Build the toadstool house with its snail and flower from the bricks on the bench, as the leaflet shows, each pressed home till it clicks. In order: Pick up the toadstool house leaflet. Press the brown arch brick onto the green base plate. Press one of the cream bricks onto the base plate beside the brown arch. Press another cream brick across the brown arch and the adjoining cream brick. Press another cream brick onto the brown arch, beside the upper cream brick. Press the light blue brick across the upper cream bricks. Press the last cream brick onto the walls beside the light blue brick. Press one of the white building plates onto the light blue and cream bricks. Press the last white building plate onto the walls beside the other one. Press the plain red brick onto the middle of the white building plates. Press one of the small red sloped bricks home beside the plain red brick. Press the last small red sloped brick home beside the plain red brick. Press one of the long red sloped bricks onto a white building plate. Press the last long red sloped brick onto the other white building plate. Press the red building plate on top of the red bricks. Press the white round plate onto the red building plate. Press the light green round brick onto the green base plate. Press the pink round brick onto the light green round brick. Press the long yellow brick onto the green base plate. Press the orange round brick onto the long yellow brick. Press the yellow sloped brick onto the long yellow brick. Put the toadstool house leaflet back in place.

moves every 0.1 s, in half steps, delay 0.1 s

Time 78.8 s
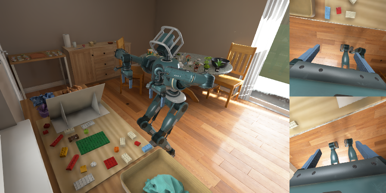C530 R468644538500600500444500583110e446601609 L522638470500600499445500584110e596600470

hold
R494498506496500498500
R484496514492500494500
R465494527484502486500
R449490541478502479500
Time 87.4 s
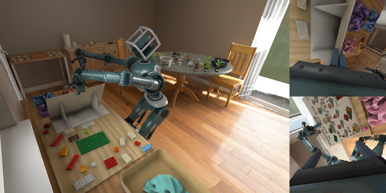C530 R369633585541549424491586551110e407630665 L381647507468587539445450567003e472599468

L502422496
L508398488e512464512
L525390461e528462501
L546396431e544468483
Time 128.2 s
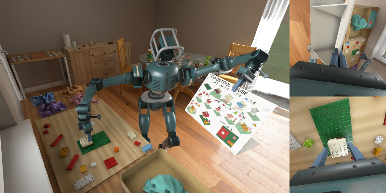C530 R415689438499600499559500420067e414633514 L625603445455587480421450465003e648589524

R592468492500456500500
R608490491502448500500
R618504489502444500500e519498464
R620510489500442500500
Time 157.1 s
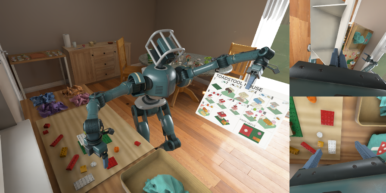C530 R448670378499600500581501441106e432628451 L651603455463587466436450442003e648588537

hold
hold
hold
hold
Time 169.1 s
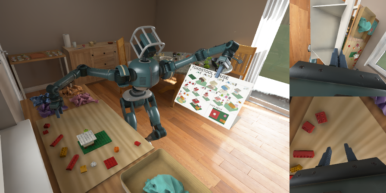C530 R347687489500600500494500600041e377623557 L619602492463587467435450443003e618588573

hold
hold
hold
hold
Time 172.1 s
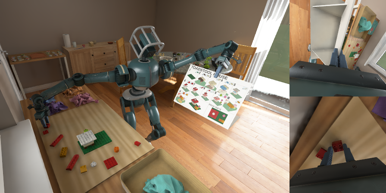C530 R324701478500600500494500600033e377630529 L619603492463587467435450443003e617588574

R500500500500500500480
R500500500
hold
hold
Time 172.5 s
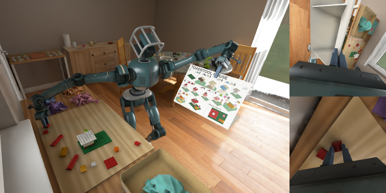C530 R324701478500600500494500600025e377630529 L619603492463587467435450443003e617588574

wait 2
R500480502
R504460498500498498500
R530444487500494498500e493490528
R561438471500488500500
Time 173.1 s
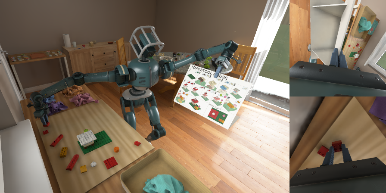C530 R325696477501600500493500600025e377629530 L619603493463587467435450443003e617588574

R589446458500482502500
R611462449500478500500
R625474441500476498500
R627480441500476498500
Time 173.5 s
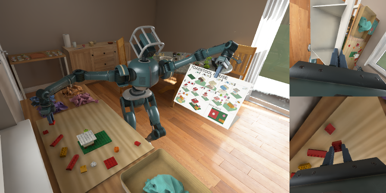C530 R345685468499600500480500598025e376626537 L619603493463587467435450443003e617588575

R627482441500476498500e503508474
R627482441500476498500
R626482439500476498500
R625484441500476500500
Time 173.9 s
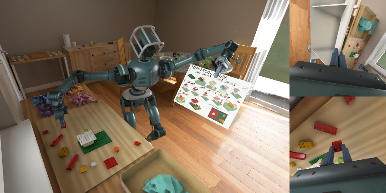C530 R375681454500600500461500592025e377626530 L619603492463587467435450443003e617588575

R627482441500476500500
R623484443500476500500
R613490449500478498500
R597496454500480498500
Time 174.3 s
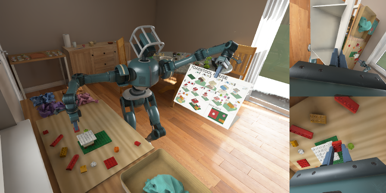C530 R398678444499600500447500585025e380627519 L619603492463587467435450443003e617588575

R571502466500486500500
R547510477500492500500
R524514491500496500500
R508512496
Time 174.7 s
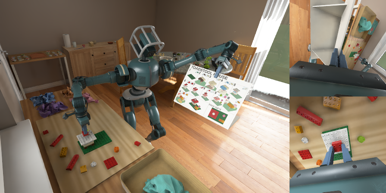C530 R412679437500600500440500580025e386628508 L619603492463587467435450443003e617588575

R500508500
hold
hold
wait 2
R498508500
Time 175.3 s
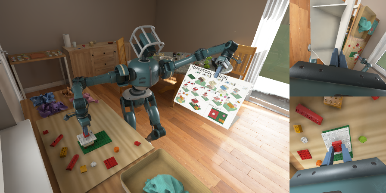C530 R413680437500600500439500579025e386629508 L619603492463587467435450443003e617588575

R498512502
R500514502
R502510502
R500506500
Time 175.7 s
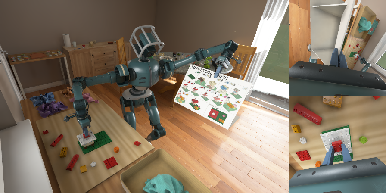C530 R412682437500600500439500579025e386629508 L619603492463587467435450443003e617588575

R498504500
R498504498
R500506498500500500500
R500514498
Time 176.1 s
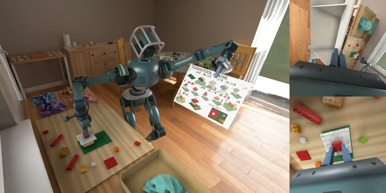C530 R412682437500600500439500579025e386629508 L619603493463587467435450443003e617588575

R500520500
R498522502
R498520502
hold
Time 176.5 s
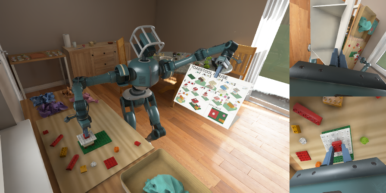C530 R413684437500600499439501579025e386629508 L619603493463587467435450443003e617588575

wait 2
R498510502
R498500502502500500510
hold
R500498500
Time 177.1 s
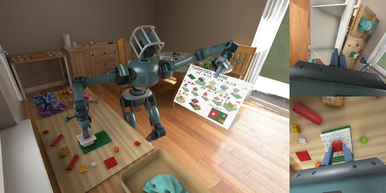C530 R412684437500600500439500579035e386629508 L618603492463587467435450443003e617588575

R500498500
R500498500
hold
hold
R500480500
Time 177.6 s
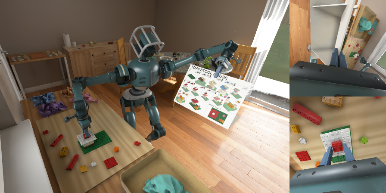C530 R412683437500600500439500579035e386629508 L619603492463587467435450443003e617588575

R506462500
R538456501500496500500
R576464504500490500507
R610486505500488500500
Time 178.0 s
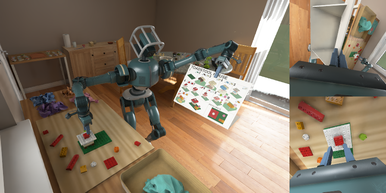C530 R418676437500600500438500578035e386628507 L618603493463587467435450443003e617588575

R628510505500486500500
R636528505502486500500
R636532505500486500500
R636532505500486500500e560510439
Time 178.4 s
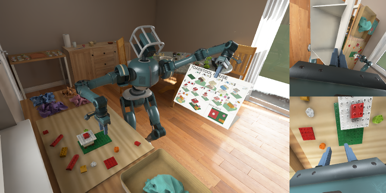C530 R445679439500600500430500572042e394631497 L619603492463587467435450443003e617588575

R636532505500486500500
R636532503500486500500
R634536505500486498500
R622536505500486498500
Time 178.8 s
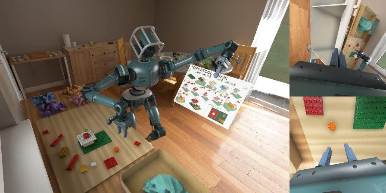C530 R473686440499600500423499564042e409633484 L619603492463587467435450443003e617588574

R602534504500488500500
R574532504500492500500
R544528503500496498500
R520520500
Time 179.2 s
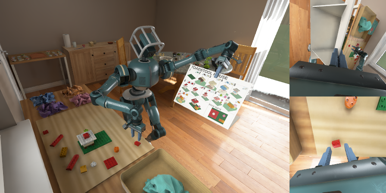C530 R493692441499600501419499558042e425638476 L619603492463587467435450443003e617588575

R506514500
R500508500
R500504500
hold
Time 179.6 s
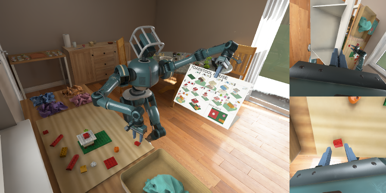C530 R494695441500600501418500558042e427639475 L619603492463587467435450443003e617588574

R500500500
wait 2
R498514502500496500500
R496526502500494500500
R496526502
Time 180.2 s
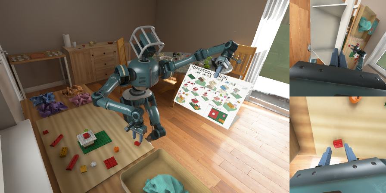C530 R494697441500600501417500556042e427639475 L619603493463587467435450443003e617588574

R498520500498498500492
R500514500
R500508500500500500500
hold
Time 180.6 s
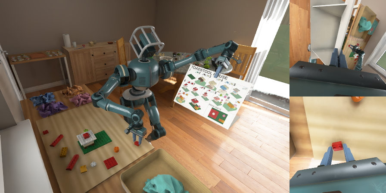C530 R494701441500600500417500555034e427641476 L619603492463587467435450443003e617588574

hold
R502500500500500500480
hold
R500502500
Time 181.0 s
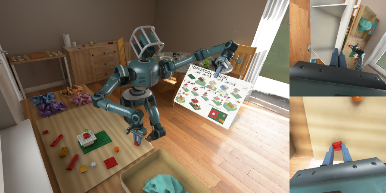C530 R494701441500600500417500555025e427641476 L619603493463587467435450443003e617588574

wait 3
R500482502
R496462500500502500500
R476440497500516500500
R452434495500534500500
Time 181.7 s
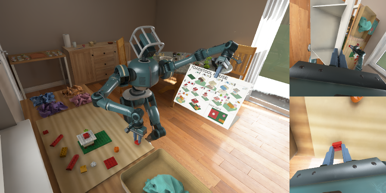C530 R493696441500600500418500557024e425639476 L619603492463587467435450443003e617588574

R430442490500550500500
R414458488500560500500
R404470488500566500500
R404476488500568500500
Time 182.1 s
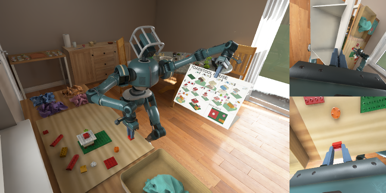C530 R480686439500600500440500580024e416635479 L619603492463587467435450443003e617588574

R404478490500568500500e445482535
R404478490500568500500
R404476488500566500500
R404478488502566500500
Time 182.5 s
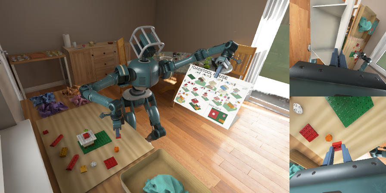C530 R460681437500600500486500599024e404632487 L619603492463587467435450443003e617588574

R404478488502568502500
R406478488500566502500
R406476488498566500500
R406478490500566500500
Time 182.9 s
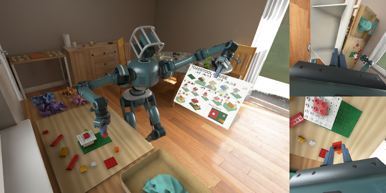C530 R440676434500600500534500594024e396631495 L619603492463587467435450443003e617588574

R414484490500560500500
R426492490500552502500
R444502493500538502500
R464510495500526500500
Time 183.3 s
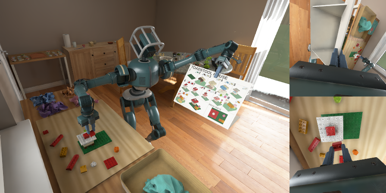C530 R420672432500600500574500567024e391630500 L619603492463587467435450443003e617588574

R482514498
R494512500500504500500
R500508500
R502504500
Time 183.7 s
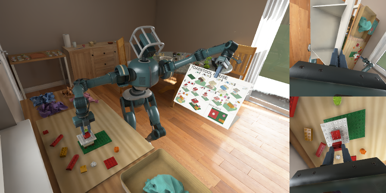C530 R417675431500600500579500561024e390630501 L619603492463587467435450443003e617588574

hold
hold
R500500500
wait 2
R500512502500500502500
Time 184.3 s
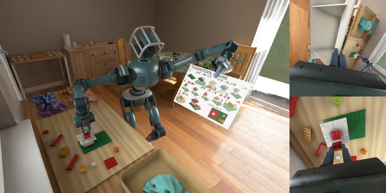C530 R417675431500600500579500561024e390630501 L619603492463587467435450443003e617588574

R500522502
R498524502
R498520500
R498516502
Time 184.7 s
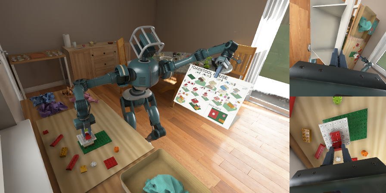C530 R417680431500600500579500561024e390630502 L619603492463587467435450443003e617588574

R498514504
R500514502
R500512500
R500506500
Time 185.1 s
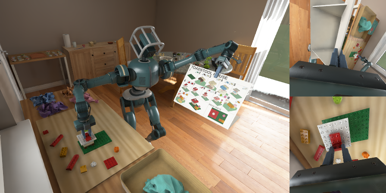C530 R417682432500600500579500561024e390631502 L619603493463587467435450443003e617588574

R498502502
hold
R496504500
R498512500
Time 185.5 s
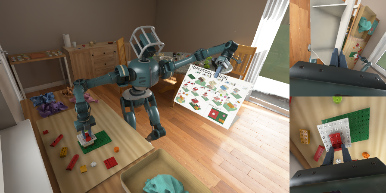C530 R417683432500600500579500561024e390631502 L619603493463587467435450443003e617588574

R500520500
R500524500
R500522500
hold
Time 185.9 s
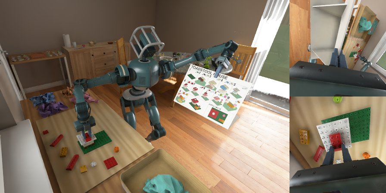C530 R417684432500600499579501561024e390631502 L619603493463587467435450443003e617588574

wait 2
R500510500
R500502500502500500510
R500498500
hold
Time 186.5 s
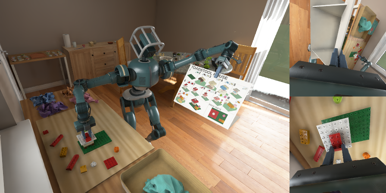C530 R416684432499600500579501561028e390631502 L619603493463587467435450443003e617589574

hold
hold
hold
R500486500500502500500
